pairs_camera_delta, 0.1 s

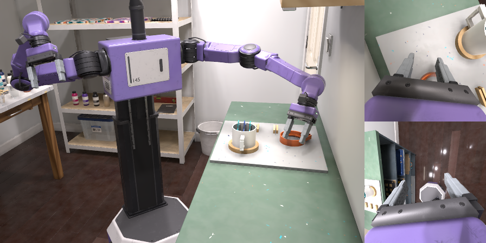R -469 -141 1133, 22 98 -3, -97 22 14, 94. L 412 60 1196, -37 93 -5, -70 -24 67, 56. Base. Camera 584, -4 -93 -37

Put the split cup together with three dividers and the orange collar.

R: position x=+0 y=+0 z=+0 | L: position x=+2 y=-3 z=+6 | base forward=+0 left=+0 turn_left=+0.0
